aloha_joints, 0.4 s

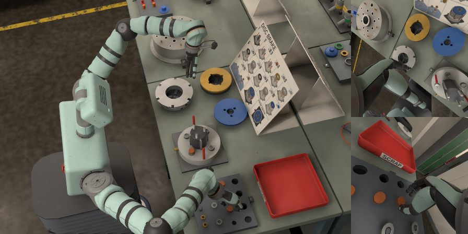R joints 112 84 -106 117 -141 80 -108, 541 -324 932, 0 0 -100, 87 -50 0, 33, tips 13 17 104, 18 63 105, 4 62 105. L joints 138 59 -110 70 -86 129 -110, 522 169 1148, -26 -68 -69, 4 -72 69, 81, tips 13 11 103, 18 -89 104, 3 -90 105. Torso joints 182. Base. Camera 281 -1041 2545, 8 59 -80, 97 -22 -7
[2.404, 1.027, -1.928, 1.219, -1.495, 2.247, -1.928, 1.00, 0.013, 0.011, 0.103, 0.018, -0.089, 0.104, 0.003, -0.090, 0.105, 1.952, 1.473, -1.847, 2.039, -2.462, 1.398, -1.882, 0.41, 0.013, 0.017, 0.104, 0.018, 0.063, 0.105, 0.004, 0.062, 0.105, 0.182, 0.000, 0.000, 0.000]

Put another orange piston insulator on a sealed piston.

[2.405, 1.028, -1.928, 1.220, -1.495, 2.247, -1.928, 1.00, 0.013, 0.011, 0.103, 0.018, -0.089, 0.104, 0.003, -0.090, 0.105, 1.909, 1.452, -1.853, 2.039, -2.500, 1.375, -1.832, 0.30, 0.013, 0.024, 0.103, 0.018, 0.058, 0.105, 0.004, 0.060, 0.105, 0.182, 0.000, 0.000, 0.000]
